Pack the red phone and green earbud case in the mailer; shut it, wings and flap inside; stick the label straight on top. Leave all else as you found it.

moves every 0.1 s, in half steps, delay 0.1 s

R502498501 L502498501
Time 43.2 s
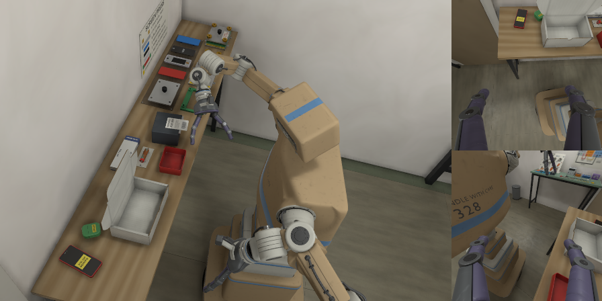C550 R519760481524549416405497470126t500426646i500574647e546744569 L522754359451586516523495597126t500575646i500426647e594712312

E490509
E465532
E432562
E406586
E398593
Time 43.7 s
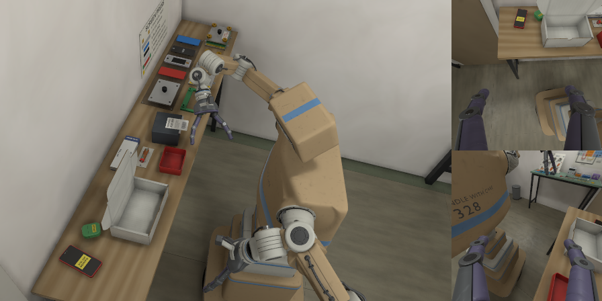C550 R519760481524549416405497470126t500426646i500574647e546744569 L522754359452586516523495597126t500575646i500426647e594712312

E413580
E443552
hold
hold
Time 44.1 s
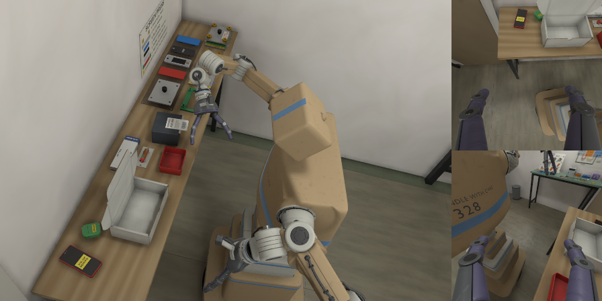C550 R519760481524549416405497470126t500426646i500574647e546744569 L522754359452586516523495597126t500575646i500426647e594712312

hold
hold
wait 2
R504496500 L504496500
R504492500 L504492500
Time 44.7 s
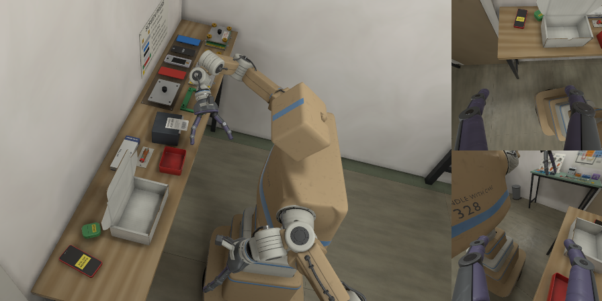C550 R519760481524549416405497470126t500426646i500574647e546744569 L522754359452586516523495597126t500575646i500426647e594712312

R504484500e495492494 L504482500e502482502
R502472502e493482493 L502472502e502468502
R502464502e495472492 L502464502e502458502
R502456500e495464492 L502458500e504454504
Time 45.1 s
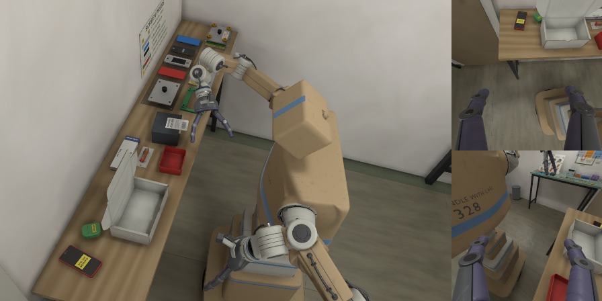C550 R519756481524549416405496470126t500426646i500574647e546742569 L522750359452586516523495597126t500575646i500426647e594709313

R504448500e495460490 L502448500e507450505
R504450500e495460490 L502448502e507450505
R502454500e495460492 L504452502e504452504
R502460502e497462494 L504460500e502456500
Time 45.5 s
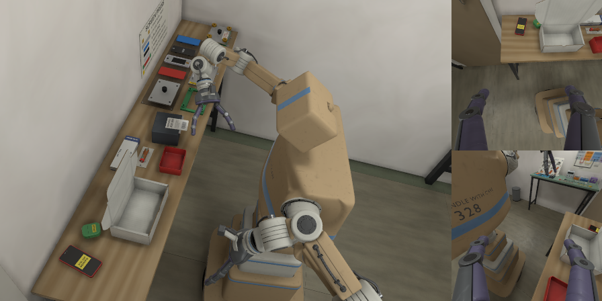C550 R519746481524549416405497470126t500426646i500574647e545734567 L522740359451586516523495597126t500575646i500426647e596699314

R502454502e497458494 L502454500e502452502
R504456500e497460494 L502456500e500454502
R504458500e498460496 L502458502e500456500
R502456500e498460496 L502456502e500456500
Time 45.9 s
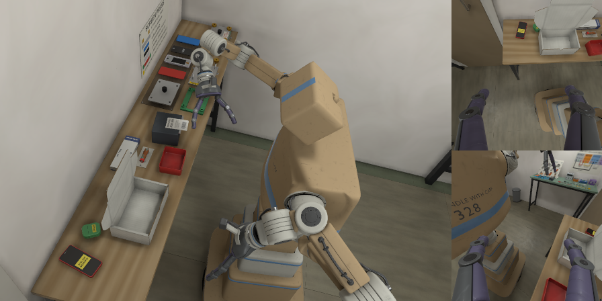C550 R519737481524549416405497470126t500426646i500574647e545726566 L522732359452586516523495597126t500575646i500426647e597690314

R502456502e497460494 L502456502e500456502
R502456502e497460494 L502456500e500456502
R504460500e498462496 L502458500e500458500
R502458500e498460496 L502456500e500456500
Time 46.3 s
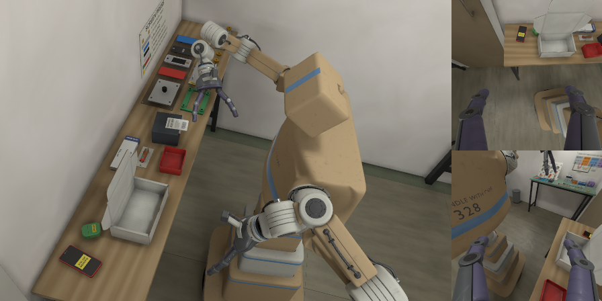C550 R519729481524549416405497470126t500426646i500574647e544718566 L522723359452586516523495597126t500575646i500426647e597681314

R502460500e498462496 L504458502e500456500
R502458502e498460496 L504458502e500456500
R504454502e498458496 L504456502e500454500
R504454502e498458496 L502454500e500454502
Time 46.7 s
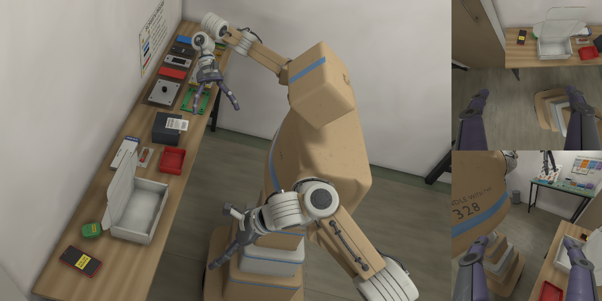C550 R519721481524549416405497470126t500426646i500574647e544710565 L522715359451586516523495597126t500575646i500426647e597672314

R502454500e498458496 L502454500e500454502
R502462500e498462496 L502460500e498458500
R502460500e498460496 L502460502e498456500
R504456500e498458498 L502456502e500456500
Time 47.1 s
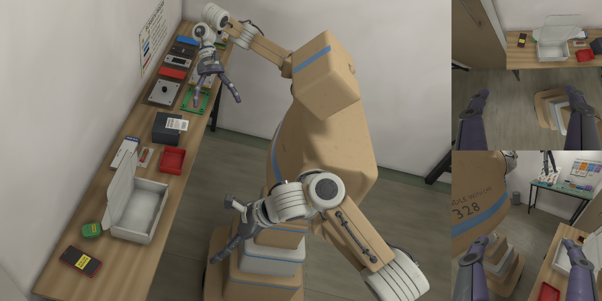C550 R519712481524549416405497470126t500426646i500574647e544702564 L522707359452586516523495597126t500575646i500426647e598663315

R504454500e500458498 L504456502e500456502
R504458502e500460498 L504458502e500458502
R502460502e500460498 L502458500e500458500
R502458502e500458498 L502456500e498456500
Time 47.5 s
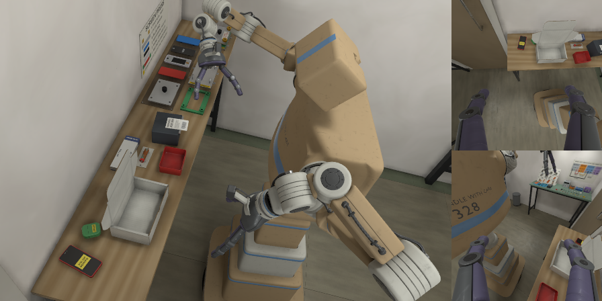C550 R519704481524549416405497470126t500426646i500574647e544694564 L522698359451586516523495597126t500575646i500426647e598655315

R502458500e500458498 L502458500e498456500
R504462500e500462500 L504464502e498458498
R504472500e502468500 L504472502e498466496
R504482502 L502480502e498476498
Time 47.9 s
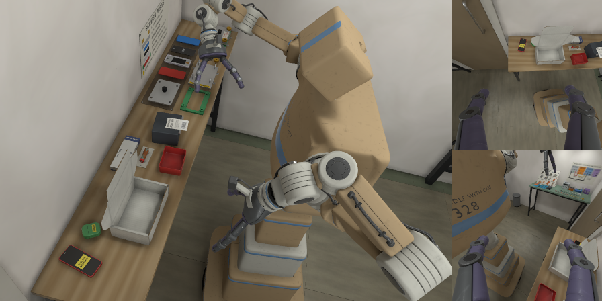C550 R519696481524549416405497470126t500426646i500574647e544686564 L522691359451586516523495597126t500575646i500426647e598646315

L502490500
hold
hold
L504496502
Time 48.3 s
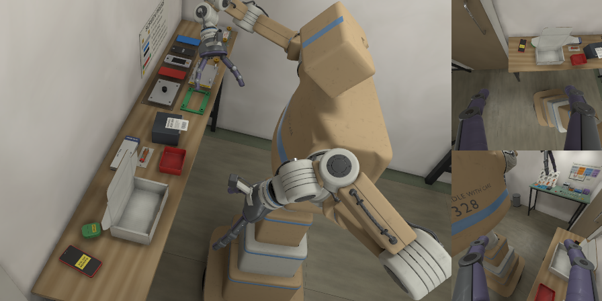C550 R519695481524549416405497470126t500426646i500574647e545683565 L522689359452586516523495597126t500575646i500426647e598644314

hold
hold
R502496500 B504503499
B510507497
B518511495
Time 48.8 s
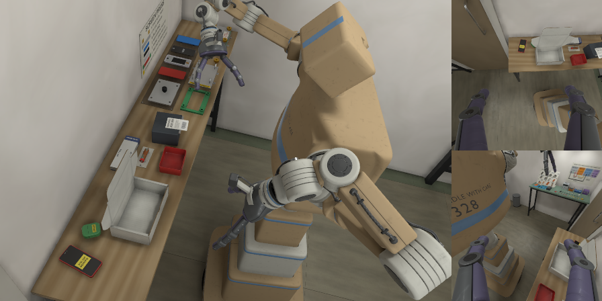C550 R518695481524549416404496471126t500426646i500574647e544683564 L521689359451586516523495597126t500575646i500426647e598644314

B525515493
B531520491
B535523490
B541526488
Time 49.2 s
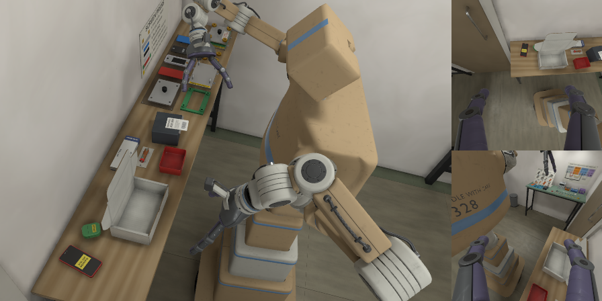C550 R507695477522549416404497473126t500426646i500574647e536683560 L508689355452586517525495597126t500575646i500426647e585643309

B544528487
B547530487
B548531487
B549531486
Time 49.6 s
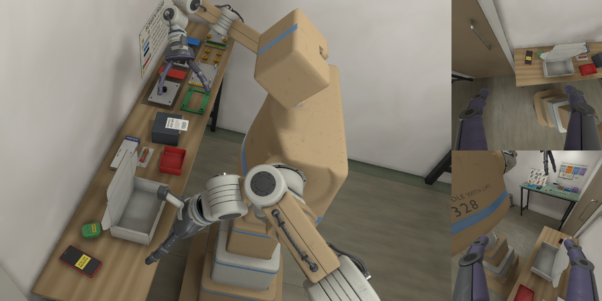C550 R489695470519549415403497476126t500426646i500574647e522683553 L485689348453586519529495596126t500575646i500426647e562643300

B547530486
B545529487
B542527488
B538524490
